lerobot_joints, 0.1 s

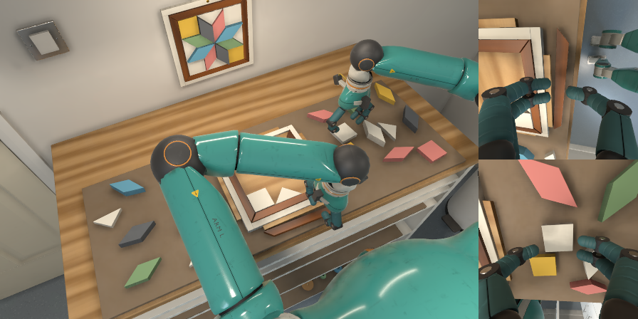R joints 102 68 -60 99 -85 98 -43, 526 -220 54, -1 0 -100, 13 -99 -1, 55, tips 0 -37 134, 12 36 135, -12 35 135. L joints 130 39 -80 127 -83 83 -66, 327 -16 52, 15 0 -99, -99 4 -15, 21, tips 0 20 129, 12 -18 131, -12 -18 131. Torso joints 391. Base. Camera 42 270 778, 56 -18 -81, -39 -92 -6
{"right_j1.pos": 102.0, "right_j2.pos": 68.4, "right_j3.pos": -60.3, "right_j4.pos": 98.6, "right_j5.pos": -84.9, "right_j6.pos": 98.3, "right_j7.pos": -43.4, "right_grip.pos": 43, "right_thumb_x.pos": 0.0, "right_thumb_y.pos": -36.8, "right_thumb_z.pos": 134.0, "right_index_x.pos": 11.5, "right_index_y.pos": 35.5, "right_index_z.pos": 135.4, "right_middle_x.pos": -11.5, "right_middle_y.pos": 34.7, "right_middle_z.pos": 134.8, "left_j1.pos": 130.3, "left_j2.pos": 39.2, "left_j3.pos": -79.8, "left_j4.pos": 127.5, "left_j5.pos": -83.2, "left_j6.pos": 83.1, "left_j7.pos": -65.8, "left_grip.pos": 16, "left_thumb_x.pos": 0.0, "left_thumb_y.pos": 19.7, "left_thumb_z.pos": 129.4, "left_index_x.pos": 11.5, "left_index_y.pos": -18.1, "left_index_z.pos": 130.5, "left_middle_x.pos": -11.5, "left_middle_y.pos": -18.1, "left_middle_z.pos": 130.5, "t1.pos": 391.2, "forward.pos": 0.0, "left.pos": 0.0, "turn_left.pos": 0.0}

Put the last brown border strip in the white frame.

{"right_j1.pos": 102.1, "right_j2.pos": 68.4, "right_j3.pos": -60.3, "right_j4.pos": 98.6, "right_j5.pos": -84.9, "right_j6.pos": 98.3, "right_j7.pos": -43.3, "right_grip.pos": 44, "right_thumb_x.pos": 0.0, "right_thumb_y.pos": -36.8, "right_thumb_z.pos": 133.9, "right_index_x.pos": 11.5, "right_index_y.pos": 35.0, "right_index_z.pos": 134.7, "right_middle_x.pos": -11.5, "right_middle_y.pos": 35.0, "right_middle_z.pos": 134.8, "left_j1.pos": 129.2, "left_j2.pos": 38.7, "left_j3.pos": -80.8, "left_j4.pos": 127.8, "left_j5.pos": -85.0, "left_j6.pos": 82.5, "left_j7.pos": -65.2, "left_grip.pos": 16, "left_thumb_x.pos": 0.0, "left_thumb_y.pos": 19.4, "left_thumb_z.pos": 129.3, "left_index_x.pos": 11.5, "left_index_y.pos": -18.0, "left_index_z.pos": 130.4, "left_middle_x.pos": -11.5, "left_middle_y.pos": -18.0, "left_middle_z.pos": 130.5, "t1.pos": 391.1, "forward.pos": 0.0, "left.pos": 0.1, "turn_left.pos": 0.0}
